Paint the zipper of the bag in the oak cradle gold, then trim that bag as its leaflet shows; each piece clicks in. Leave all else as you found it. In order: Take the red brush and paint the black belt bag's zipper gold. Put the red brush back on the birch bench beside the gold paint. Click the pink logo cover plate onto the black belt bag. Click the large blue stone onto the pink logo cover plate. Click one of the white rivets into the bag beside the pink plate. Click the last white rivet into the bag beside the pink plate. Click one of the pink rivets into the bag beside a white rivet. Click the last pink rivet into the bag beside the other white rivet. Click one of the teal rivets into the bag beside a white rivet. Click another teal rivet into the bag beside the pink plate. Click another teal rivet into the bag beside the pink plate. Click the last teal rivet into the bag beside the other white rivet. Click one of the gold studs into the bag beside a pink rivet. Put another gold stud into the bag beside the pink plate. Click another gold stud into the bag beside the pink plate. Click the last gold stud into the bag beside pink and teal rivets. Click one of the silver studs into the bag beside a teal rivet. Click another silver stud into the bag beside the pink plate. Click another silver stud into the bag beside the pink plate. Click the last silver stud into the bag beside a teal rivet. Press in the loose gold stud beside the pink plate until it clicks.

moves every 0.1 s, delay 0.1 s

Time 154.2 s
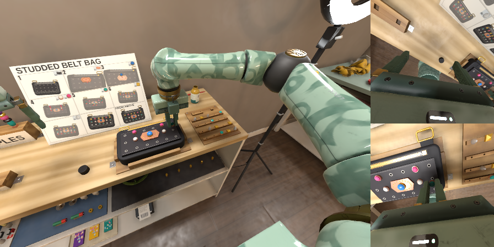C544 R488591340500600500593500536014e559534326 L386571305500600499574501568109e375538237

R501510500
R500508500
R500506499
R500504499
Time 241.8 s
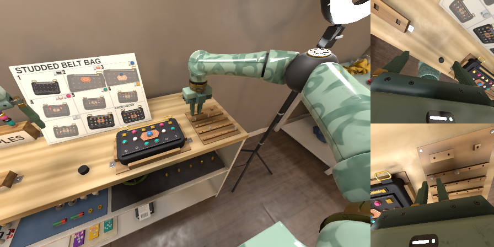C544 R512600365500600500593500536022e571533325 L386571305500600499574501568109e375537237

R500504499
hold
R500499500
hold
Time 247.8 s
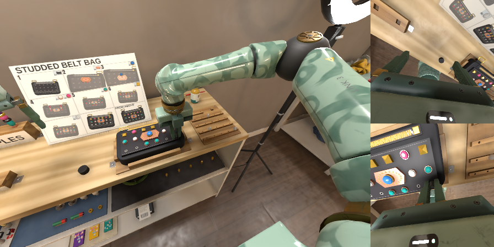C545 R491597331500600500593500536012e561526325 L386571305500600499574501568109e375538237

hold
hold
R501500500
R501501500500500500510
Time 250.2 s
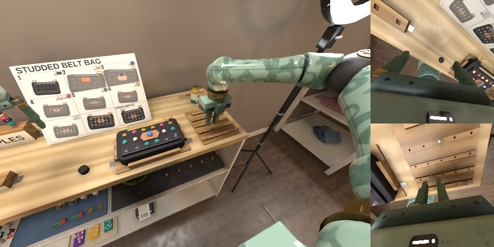C544 R528600350500600499593500536022e591532318 L386571305500600499574501568109e375538237

R500504499
hold
hold
hold
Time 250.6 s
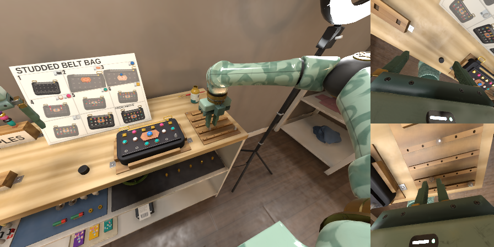C544 R528602350500600500593500536022e591533318 L386571305500600499574501568109e375538237

R499505499
R499512499
R499513499
R500510499
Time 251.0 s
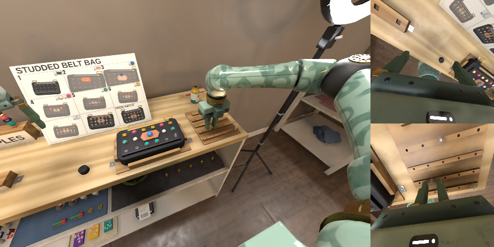C544 R528606350500600500593500536022e590535319 L386571305500600499574501568109e375538237

hold
hold
hold
R500500500500500500485
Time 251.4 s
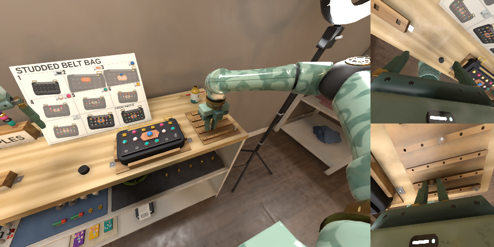C544 R528607350500600500593500536022e590536319 L386571305500600499574501568109e375538237

hold
hold
hold
hold
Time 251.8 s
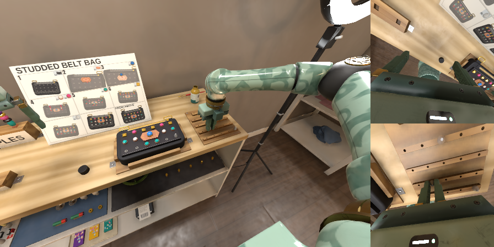C544 R528607350500600500593500536011e590536319 L386571305500600499574501568109e375538237

hold
R500494499
R500486499
R500476499
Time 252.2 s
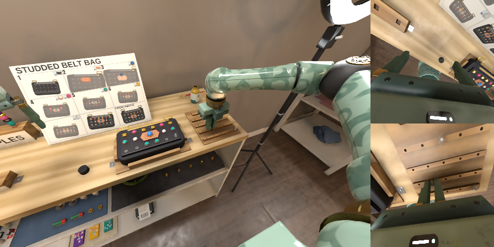C544 R528605350500600500593500536011e591535319 L386571305500600499574501568109e375538237

R498467498
R489461494e492476500
R477461488
R464473482
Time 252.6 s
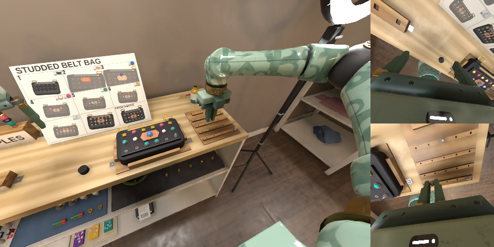C544 R524591348500600500593500536011e590528318 L386571305500600499574501568109e375537237

R455488477
R451496475
R451499475
R450500474
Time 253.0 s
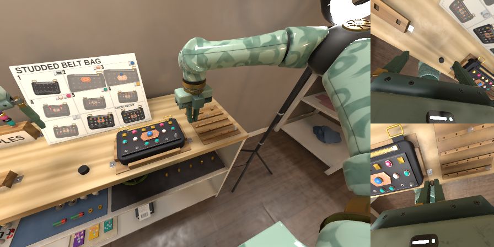C544 R504585338501600500593499536011e575521321 L386571305500600499574501568109e375537237

R452501475
R461504480
R472508486
R486509493
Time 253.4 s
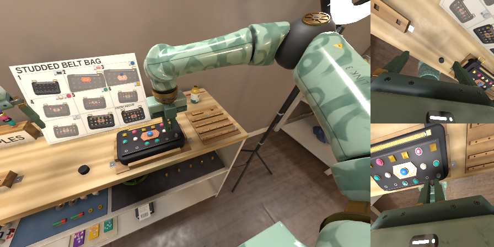C544 R486587329501600500593499536011e557519323 L386571305500600499574501568109e375537237

R496507497
R500506499
R501505500
hold
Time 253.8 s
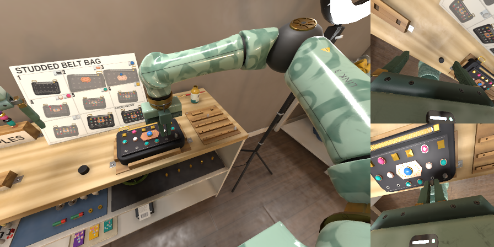C544 R483590328500600500593500536011e553521324 L386571305500600499574501568109e375537237

hold
hold
R500504500
R501509500
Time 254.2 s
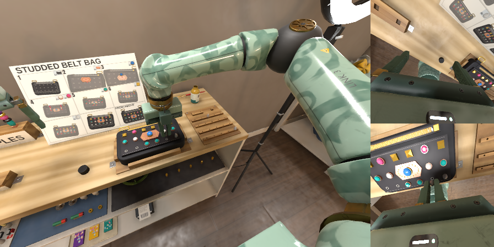C544 R483591328500600500593500536011e553521324 L386571305500600499574501568109e375537237

R501509500
R501508499
R500506499
R500505499
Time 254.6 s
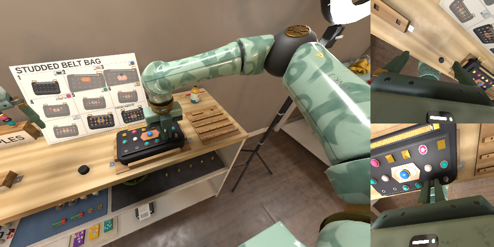C544 R483595328500600500593500536011e553523324 L386571305500600499574501568109e375537237

hold
hold
hold
R500503500
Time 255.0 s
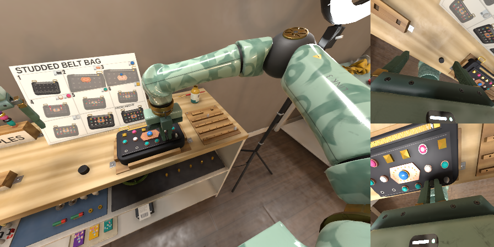C544 R483596328500600500593500536011e553524324 L386571305500600499574501568109e375537237

R500507500
R501508500
R501509500
hold
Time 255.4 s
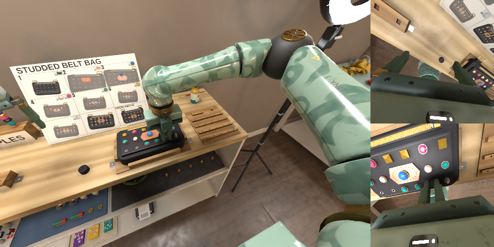C544 R483597328500600500593500536011e553525325 L386571305500600499574501568109e375538238

R501506500
R501501500
R501496500
R501495500
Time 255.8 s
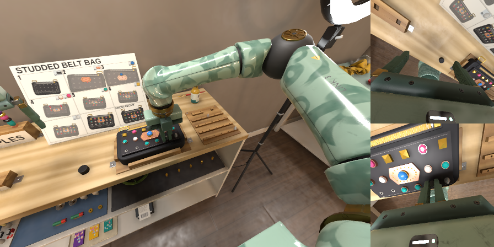C544 R483597328500600500593500536011e553525324 L386571305500600499574501568109e375537237

hold
hold
hold
R501500500
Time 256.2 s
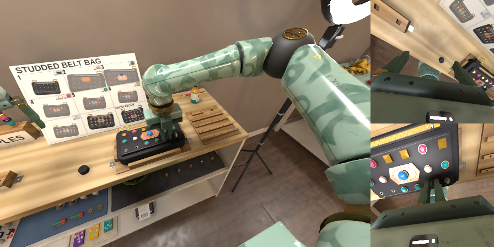C544 R483596328500600500593500536012e553524324 L386571305500600499574501568109e375537237

R501501500500500500510
R501501500500500500507
hold
hold
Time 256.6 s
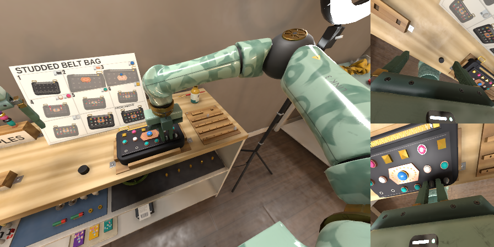C544 R483597328500600500593500536019e553525325 L386571305500600499574501568109e375537237

hold
hold
hold
R502485502
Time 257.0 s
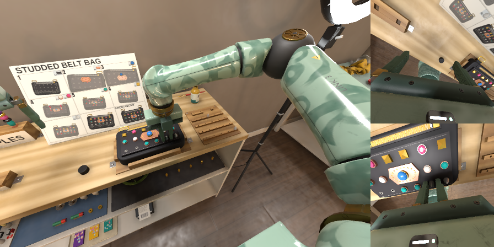C544 R483597328500600500593500536019e553525325 L386571305500600499574501568109e375537237

R507474507500500500503
R521480519
R534493532
R539500538
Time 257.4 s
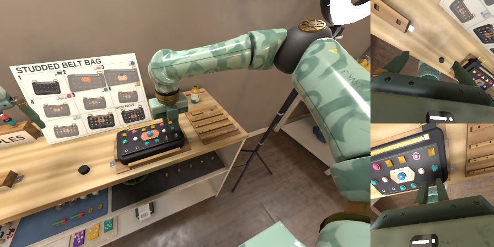C544 R490589334500600500593500536022e558521324 L386571305500600499574501568109e375538238

R540501538
R540500537501500500500
R539500537
R539500538
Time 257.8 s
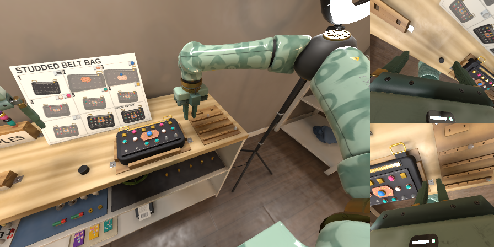C544 R509590353499600500593501536022e574526323 L386571305500600499574501568109e375538237

R539501538
R538507536
R533513532
R522520522
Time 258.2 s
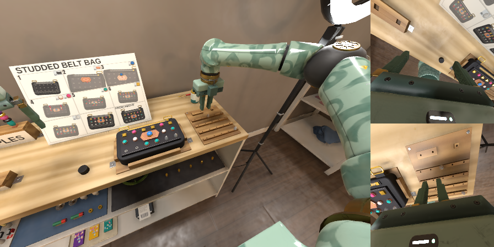C544 R524592367500600499593501536022e579530322 L386571305500600499574501568109e375538237

R510525511
R503520503
R500510500
R500503499
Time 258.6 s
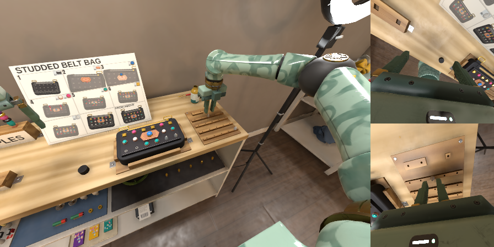C544 R529601372500600500593500536022e580536323 L386571305500600499574501568109e375537237

R500501499
hold
hold
R500506500
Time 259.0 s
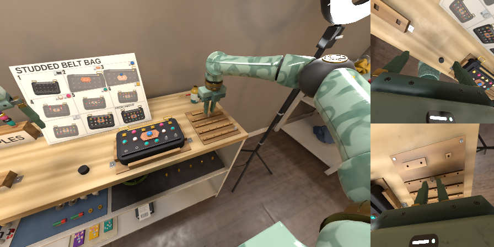C544 R529602372500600500593500536022e580536323 L386571305500600499574501568109e375537237

R500512500
R500513499
R500510499
hold
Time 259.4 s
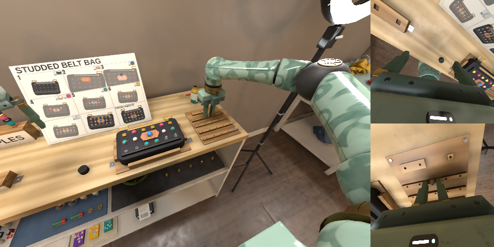C544 R528606372500600500593500536022e580538323 L386571305500600499574501568109e375537237

hold
R500500499500500500485
hold
hold
